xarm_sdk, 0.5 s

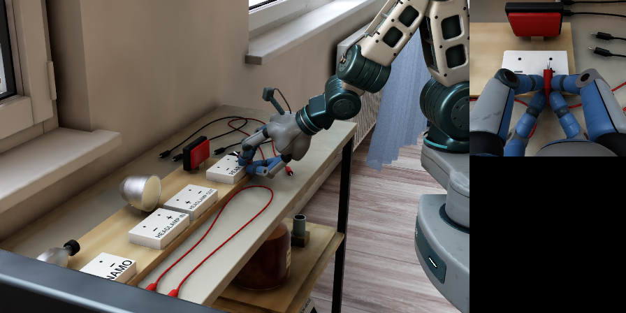R 479 -251 44, 67 -31 -67, -73 -44 -53, 14, tips 0 -19 157, 19 0 157, 0 14 156, -13 0 155. Base. Camera 517 1042 576, 0 -93 -37, -100 0 0
arm.set_servo_cartesian([479.2, -250.9, 44.4, -141.9, -31.7, -80.9])
arm.set_gripper_position(77)
arm.move_thumb(0.0, -19.2, 157.4)
arm.move_index(18.9, 0.0, 157.2)
arm.move_middle(0.0, 14.3, 155.6)
arm.move_ring(-13.4, 0.0, 155.0)
base.move(0.0, 0.0, 0.0)

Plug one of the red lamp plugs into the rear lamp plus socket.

arm.set_servo_cartesian([481.3, -251.4, 63.5, -147.9, -27.8, -78.2])
arm.set_gripper_position(0)
arm.move_thumb(0.0, -13.9, 155.0)
arm.move_index(11.9, 0.0, 154.0)
arm.move_middle(0.0, 12.0, 154.7)
arm.move_ring(-12.5, 0.0, 154.6)
